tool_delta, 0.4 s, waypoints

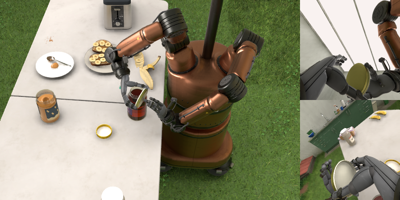R -5 1161 1036, 87 25 -42, -49 48 -72, 81, tips 13 -9 103, 18 85 104, 3 86 105, -11 83 102. L 21 1168 1034, -88 -39 28, -15 77 62, 81, tips 13 21 97, 18 -103 95, 3 -106 95, -11 -105 93. Camera 1399, 2 75 66, 100 -3 0

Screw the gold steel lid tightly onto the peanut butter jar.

R500500500500500500487t499507501i500492502m500494501r500497500 L499505533501501501500t500504498i500499500m500501502r500500500
